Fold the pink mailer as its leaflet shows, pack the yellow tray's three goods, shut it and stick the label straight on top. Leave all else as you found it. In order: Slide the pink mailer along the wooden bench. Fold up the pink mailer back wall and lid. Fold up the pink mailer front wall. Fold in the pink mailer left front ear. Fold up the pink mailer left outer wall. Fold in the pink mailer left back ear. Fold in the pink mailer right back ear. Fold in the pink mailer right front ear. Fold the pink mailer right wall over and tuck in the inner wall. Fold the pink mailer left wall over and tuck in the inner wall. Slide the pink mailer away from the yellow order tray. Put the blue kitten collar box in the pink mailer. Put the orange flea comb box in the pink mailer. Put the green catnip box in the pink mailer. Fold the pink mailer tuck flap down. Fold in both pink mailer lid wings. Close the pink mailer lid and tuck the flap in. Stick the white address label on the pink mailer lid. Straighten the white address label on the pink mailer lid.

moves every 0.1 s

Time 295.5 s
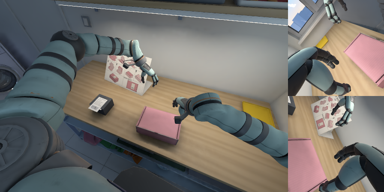C547 R534610326499600507484493598062t512502605i517577605m504576605e601580261 L503609376500600500409500540050t512492604i518430605m503430605e439540336 E527546

hold
hold
L496499492500498492500t500496500i500503500m500503500
L491501486499496484500t500494500i500505500m500505500
L487502484499496481500i500505500
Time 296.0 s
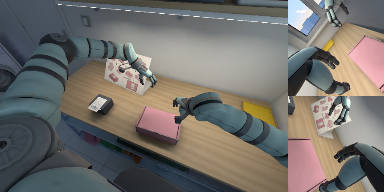C547 R534609326499600507484493598062t512502605i517577605m504576605e601580261 L501610372515599500408514537043t513488604i518433605m503433605e431541334 E527546

L487503485499496481500t500495500i500505500m500505500
L489503485499495482500t500496500i500505500m500505500
L490503485499495482500t500496500i500505500m500505500
L491503485499496482500t500500501i500501500m500499500
L490503485498496482500t500495500i500503500m500501500
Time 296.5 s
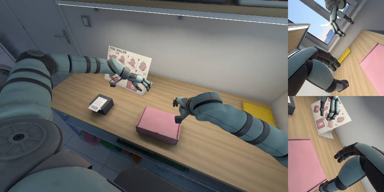C547 R535609326499600507484493598062t512502605i517577605m504576605e602580261 L496612365544590501414542530033t513484604i518439605m503438605e413551327 E527546

L490504485498496481500t500499500i500501500m500501500
L489504485499495481500t500496500i500503500
L486505485499494483500t500501500i500499500
L483505486499493485500t500501500i500499500
L478506487500491487500t500501500i500499500
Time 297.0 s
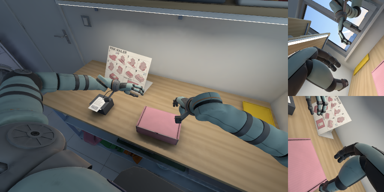C547 R535609326499600507484493598062t512502605i517577605m504576605e602580261 L490615358571571506430568520030t513482605i518439605m503439605e401561318 E527546

L472508488500488489500
L467509489499486491500
L462510490499485493500
L458511491499484494500
L456511491499482495500e482495478
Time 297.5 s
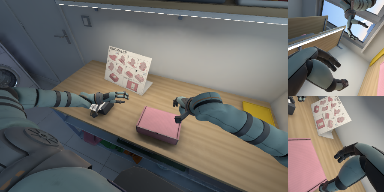C547 R535609326499600507484493598062t512502605i517577605m504576605e602580261 L468621353576558528440580499031t513482605i518439605m503439605e388564304 E527546

L455511492499482496500
L456511492499482496500
L456511492499482496500
L456511492499482496500
L456511492499482496500
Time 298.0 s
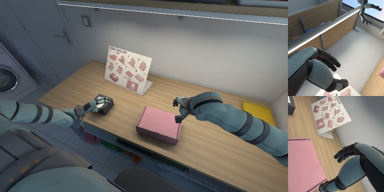C547 R535609326499600507484493598062t512502605i517577605m504576605e602580261 L442628350566554552450584477031t513482605i518439605m503439605e381561294 E527546

L456511492499481496500
L456511492499482496500
L456512492499482496500
L457511492499482496500
L457511492499482496500
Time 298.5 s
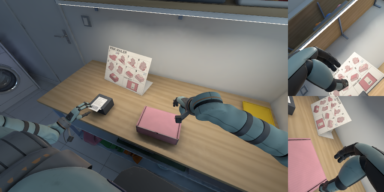C547 R535609326499600507484493598062t512502605i517577605m504576605e602580261 L416634347549551571467586461031t513482605i518439605m503439605e377564285 E527546

L457511492499482496500
L460510493499483496500
L476506496499489498500
L494501498
hold
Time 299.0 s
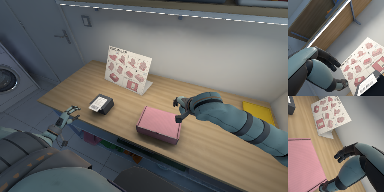C547 R535609326499600507484493598062t512502605i517577605m504576605e602580261 L402638345536550579479586454031t513482605i518439605m503439605e376568280 E527546

hold
hold
hold
L501499499
L501499500
hold
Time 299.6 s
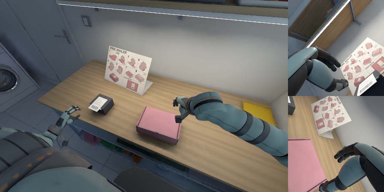C547 R535609326499600507484493598062t512502605i517577605m504576605e602580261 L402639345536550579479586454031t513482605i518439605m503439605e376568280 E527546

hold
hold
Rt500504499i500493500m500494500 L505513508e506518504
Rt500509499i500487500m500489500 L510529517e512535506
Rt500510500m500488500 L511534519500499500500e516541506
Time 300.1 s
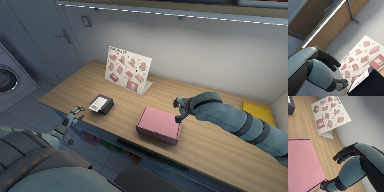C547 R535609326499600507484493598049t513507604i517568605m504569605e602580261 L405647351536550579480587455031t513482605i518439605m503439605e379576282 E527546

R500499499t500506500i500494500m500495500 L510532519
Rt500505500i500497500m500496500 L511521521
L512511521
Rt501500500i500501500m499500500 L510504519
Rt500505500i500497500m500498500 L508500515
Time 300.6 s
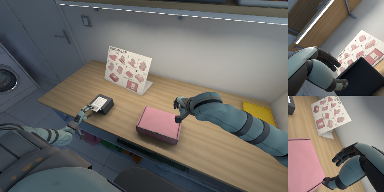C547 R535609326499600507484493598039t513513604i517564605m504564605e602580261 L410657361536550579480587454031t513482605i518439605m503439605e387590286 E527546

Rt500501500i500499500m500499500 L507498513
Rt500504500i500497500m500498500 L506498512
Rt500501500i500501500m500501500 L503498507
Rt500500501m500501500
Rt500499500
Lt500497500i500503500m500502500
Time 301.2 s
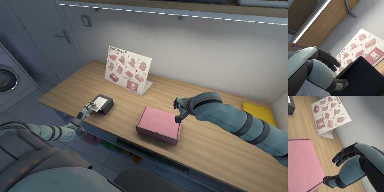C547 R535609326499600507484493598036t513515605i517563605m503564605e602580261 L412657367535550579480586454031t513482605i518439605m503439605e389591289 E527546

Lt500495500i500505500m500504500
Lt500495500i500505500m500505500
Lt500495500i500505500m500505500
Lt500496500i500505500m500505500
Lt500496500i500505500m500505500
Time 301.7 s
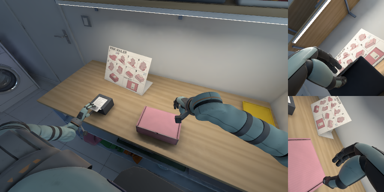C547 R535609326499600507484493598036t513515604i517564605m503564605e602580261 L412657367535550579480586454017t513476605i518447605m503446605e389591289 E527546

Lt500496500i500506500m500505500
Lt500496500i500506500m500505500
Lt500495500i500506500m500505500
Lt500495500i500506500m500505500
Lt500495500i500506500m500505500
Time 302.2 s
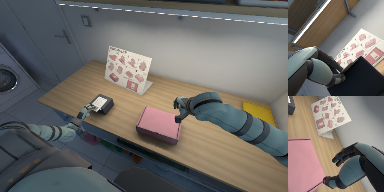C547 R535609326499600507484493598036t513515604i517564605m503564605e602580261 L412657367535550579480587454004t513470605i518454606m503453605e389591289 E527546

Lt500495500i500503500m500505500
Lt500496498i499505498m500501499
L501499499t501489496i499509496m500503498
Lt502483492i498514493m501505496
Lt502482492i499515493m501506496
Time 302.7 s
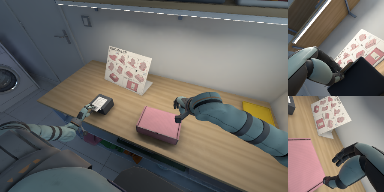C547 R535609326499600507484493598037t513515604i517564605m503564605e602580261 L412656367535550579480587454000t513466603i515456605m504455605e389591289 E527546

hold
Lt502484493
L500499498m500506497
L498496494i502515493
L495493488
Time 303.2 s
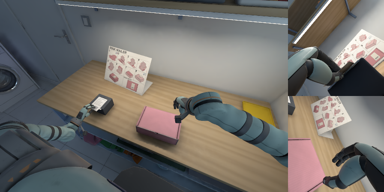C547 R535609326499600506484494598037t513515604i517564605m503564605e602580261 L412656366535550579480587454000t513465603i517456605m504456604e388591288 E527546

L492490482
R500497496500500500500 L491487479i498513494m500505498
L492486479
R501499499 L492485479i497510495
L492482480501500499500
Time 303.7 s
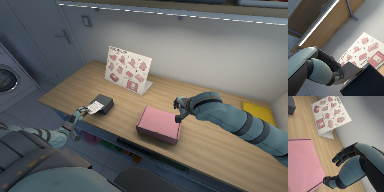C547 R535609326499600506484494598037t513515604i517564605m503564605e602580262 L407649356535550579480587454000t513465603i520459605m504455604e382582284 E527546

L492479481502500499500
L491474480504501499500e490477495
L491469479505501498500e491475497
L491465479506500497500
L495465481506500497500
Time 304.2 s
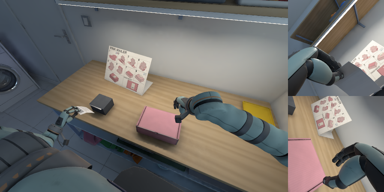C547 R535609326499600506484494598037t513515604i517564605m503564605e602580261 L402633345536543583483590460000t513465603i520459605m504455604e376568280 E527546

L516477485504500498500
L537490490t503485493
L546496492502499499500
L547497492
L547497492
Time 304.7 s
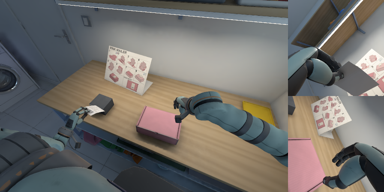C547 R535609326499600506484494598037t513515604i517564605m503564605e602580261 L423629340536540584485592463000t513465603i520459605m504455604e375567279 E527546

R501499499500499500500 L547497491500500500500
R507503501500493500500 L547497491500499500500
R513507504499487500500 L548496492e507523500
R516508506499485499500 L548496492501500500500e509526500
R516509506499485499500 L548497492t504485493m500506496e512531498
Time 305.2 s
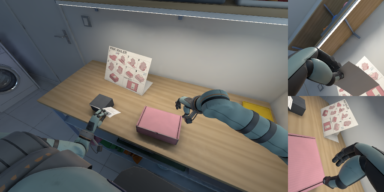C547 R540613329499600505465496594037t513515604i517564605m503564605e605580258 L448628336534539586486592463000t513465603i520459605m504455604e378579278 E527546

R516509506499485500500 L547498491501500500500e514533497
R515509506499484500500 L547498491
R515509506499484499500 L547497491500500500500
R516508506499485499500 L547496491500499500500
R516508506499485499500 L548497491
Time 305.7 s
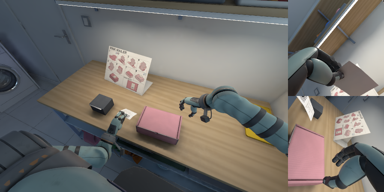C547 R548619333499600502439498579037t513515604i517564605m503564605e608579256 L474627332532539587487592464000t513465603i520459605m504456604e388599275 E527546

R516508506499484499500 L548498491500500499500
R516509506499484499500 L548497491e535532499
R514508506499485500500 L548497492501500500500e537530500
R508504503500491500500 L547498492e540528498
L547497491500500500500t504484494i497511495m500505498e541526497
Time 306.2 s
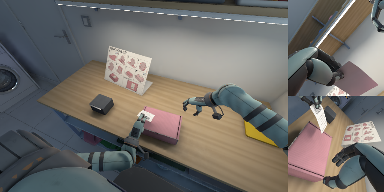C547 R555623336499600500423500563037t513515604i517564605m503564605e605580257 L497627329531537587488593465000t513465603i520459605m504456604e408617273 E527546

L547497490500500500500e543522497
L543497491500500500500e541518497
L526497495e525509499
R500499499 L509499498
Lt504484492i494511494m500507496
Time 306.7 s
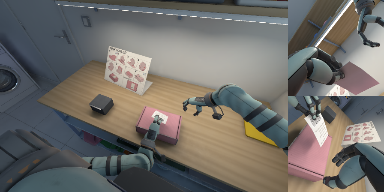C547 R554623336500600500423500563037t513515604i517564605m503564605e605580258 L514626326530537588488593465000t514466604i522460604m504455604e424624271 E527546

L498499499
hold
Lm499505498
L499499499
L498499499
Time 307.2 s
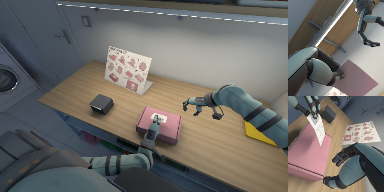C547 R555623336500600500423500563037t513515604i517564605m503564605e605580257 L514626326531538587488593464000t514465603i518458605m503457604e423624272 E527546

hold
hold
hold
R492513506500507500500 L504506510
R484528512500514500500 L508514521
R480533514500517500500 L509517525500499500500
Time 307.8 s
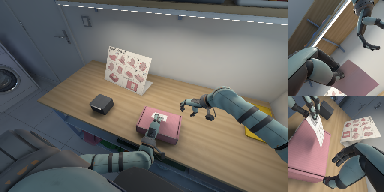C547 R552627338500600500427500569037t513515604i517564605m503564605e602583259 L515628330531537587488593465000t514465603i518458605m503457604e426624275 E527546

R481530513500516500500 L509516524
R488518507501510499500 L507515518
L504514510
L502512502t503484493i499512494m501504498
L500511496
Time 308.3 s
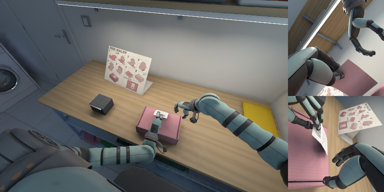C547 R546638342500600500441500581037t513515604i517564605m503564605e596587261 L519638339530537588488593465000t514465603i517458605m503457604e432624280 E527546

R500499499 L498511493
L497511492
L497510492e500500499
L497510492
L497511493
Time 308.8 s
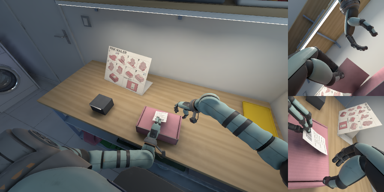C547 R546638342500600500441500581037t513515604i517564605m503564605e596587261 L518645336530537588488593465000t514465603i514458605m504458603e432625278 E527546

L498512493
L498511493t502485494m500502499
L498510495
L499506497
hold
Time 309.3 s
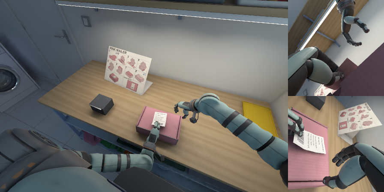C547 R546638343500600500441500581037t513515604i517564605m503564605e596587261 L517651333530537588488593465000t514465603i514458605m504458603e434626276 E527546

hold
Lt501485493i502513494
hold
L498499499500502500500
L497499499500504500500
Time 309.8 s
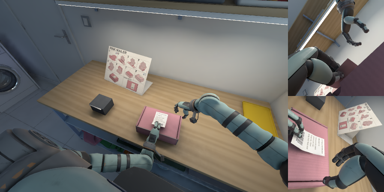C547 R546638342500600500441500581037t513515604i517564605m503564605e596587261 L517651333531538587488593464000t514465603i518458605m503457604e433625277 E527546

L496499500500505500500t500485493i499512494
L496498500500506500500
L496498499500506500500
L496499500500505500500t501485494i502514494
L496499500501505500500
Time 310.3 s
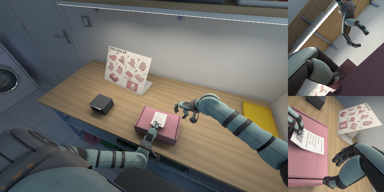C547 R546638342500600500441500581037t513515604i517564605m503564605e596587261 L515651333540538584484593466000t513465603i515457605m503457604e428623280 E527546

L497498499500505500500
Li499513494
L499499499
L500499499501500500500
Lt498485493i496511495
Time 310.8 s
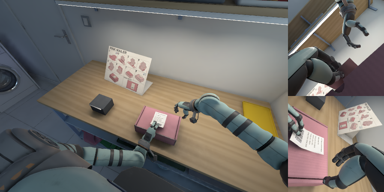C547 R546638342500600500441500581037t513515604i517564605m503564605e596587261 L514651333543538582483593467000t515465604i521458605m503458604e426622282 E527546

hold
hold
Li500514494
Lt500486494i501515493
R493501501
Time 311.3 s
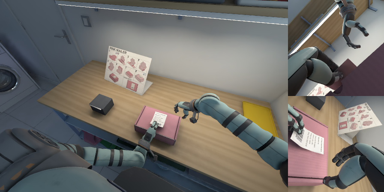C547 R546638342500600500441500581037t513515604i517564605m503564605e596587261 L514651333543537582483593467000t512465603i514457605m503457604e426622282 E527546

R480506504
R470509507
R468509508
R468510507
R469511507
